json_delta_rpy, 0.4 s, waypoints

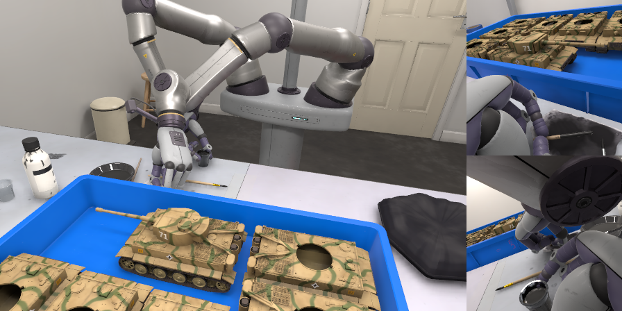R 513 -107 25, 36 76 -54, 93 -35 13, 8, tips 16 27 136, 24 71 138, 6 32 85, -11 29 75. L 681 -131 7, 34 -20 -92, -56 -83 -3, 0, tips 17 -42 113, 23 -56 114, 5 -32 82, -11 -28 72. Camera 1139 213 412, -82 -30 -48, -36 93 3

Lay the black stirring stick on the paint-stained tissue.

{"right": {"position": {"x": 0.0, "y": 0.1, "z": 0.0}, "rotation": {"roll": 0.1, "pitch": 0.2, "yaw": 0.6}, "grip": 0.00, "thumb": {"thumb_x": 0.4, "thumb_y": 3.3, "thumb_z": -0.6}, "index": {"index_x": -0.7, "index_y": -3.2, "index_z": -0.7}, "middle": {"middle_x": 0.0, "middle_y": 0.0, "middle_z": -0.2}, "ring": {"ring_x": 0.1, "ring_y": 0.1, "ring_z": 0.0}}, "left": {"position": {"x": 0.9, "y": 0.1, "z": -10.4}, "rotation": {"roll": 0.0, "pitch": -0.1, "yaw": -0.1}, "thumb": {"thumb_x": 0.2, "thumb_y": -0.8, "thumb_z": -1.2}, "index": {"index_x": 0.0, "index_y": 3.9, "index_z": -3.0}, "middle": {"middle_x": 0.0, "middle_y": 0.1, "middle_z": 0.7}, "ring": {"ring_x": 0.1, "ring_y": 0.0, "ring_z": 0.3}}}
